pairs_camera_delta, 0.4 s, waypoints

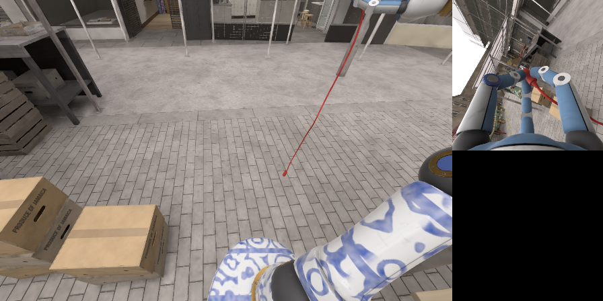R 296 -353 383, -78 -45 43, -1 70 72, 11, tips 0 -12 145, 15 5 147, -13 5 146. Base. Head 0 46. Camera 774, 0 -70 -72

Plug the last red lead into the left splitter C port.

position x=+1 y=+1 z=-1 grip=-11 thumb thumb_x=+0 thumb_y=+0 thumb_z=+0 index index_x=-8 index_y=-2 index_z=-4 middle middle_x=+8 middle_y=-2 middle_z=-4 | base forward=-106 left=-9 turn_left=-0.1 | head pan=-0.1 tilt=+0.0
